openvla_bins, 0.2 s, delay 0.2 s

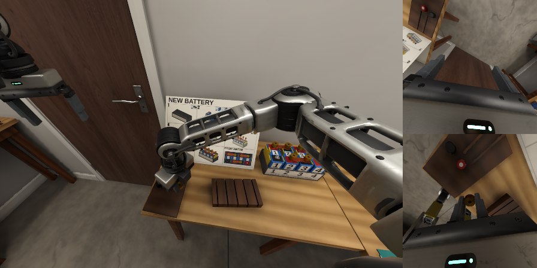R -75 175 459, 0 74 67, 60 -54 59, 23. L -393 -44 372, 0 74 67, -98 12 -13, 110. Base. Camera 539, 0 -74 -67

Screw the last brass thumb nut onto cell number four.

169 115 132 128 100 102 29 128 128 128 128 128 128 255 128 128 128
